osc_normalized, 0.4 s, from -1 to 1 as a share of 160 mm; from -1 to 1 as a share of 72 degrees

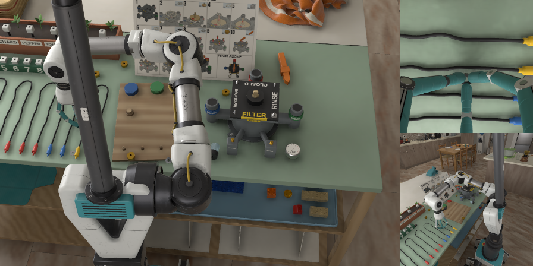R 460 191 25, -1 1 -100, -85 53 2, 6, tips 0 -8 200, 8 5 200, -9 6 200. Base. Camera -533 -277 1411, 57 4 -82, 4 -100 -2

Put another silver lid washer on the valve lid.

[-0.005, -0.082, 0.185, 0.000, 0.000, 0.000, 1.00, 0.000, 0.000, 0.000, 0.000, 0.000, 0.000, 0.000, 0.000, 0.000, 0.000, 0.000, 0.000]
